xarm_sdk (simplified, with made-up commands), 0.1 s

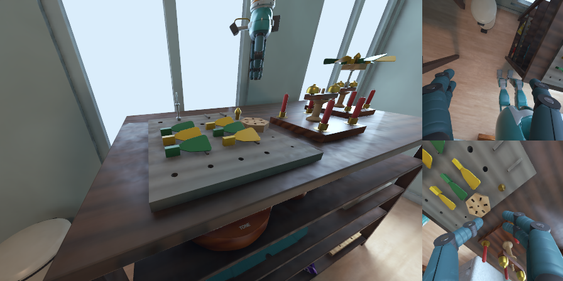R 483 -434 174, -3 -2 -100, 65 -76 0, 33, tips 0 -26 146, 12 24 147, -12 25 147. L 472 243 299, 0 0 -100, 0 -100 0, 126, tips 0 75 145, 12 -74 147, -12 -74 147. Base. Head -35 25. Camera 175 -53 170, 74 -52 -42, -57 -82 0
right.set_servo_cartesian([482.6, -434.3, 173.8, -179.8, 1.8, 40.3])
right.set_gripper_position(223)
right.move_thumb(0.0, -25.5, 145.7)
right.move_index(11.5, 24.5, 146.7)
right.move_middle(-11.5, 24.9, 146.8)
left.set_servo_cartesian([472.5, 243.3, 298.9, -180.0, 0.2, 0.0])
left.set_gripper_position(850)
left.move_thumb(0.0, 75.1, 145.4)
left.move_index(11.5, -74.0, 146.6)
left.move_middle(-11.5, -74.0, 146.6)
base.move(0.0, 0.0, 0.0)
head.move(-35.0, 25.0)

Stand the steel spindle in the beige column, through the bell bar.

right.set_servo_cartesian([517.7, -392.9, 171.8, -179.7, 1.3, 48.8])
right.set_gripper_position(226)
right.move_thumb(0.0, -25.9, 145.8)
right.move_index(11.5, 25.0, 147.2)
right.move_middle(-11.5, 24.7, 146.9)
left.set_servo_cartesian([472.4, 243.2, 299.1, -180.0, 0.2, 0.0])
base.move(-0.1, -0.1, 0.0)
head.move(-34.9, 25.0)
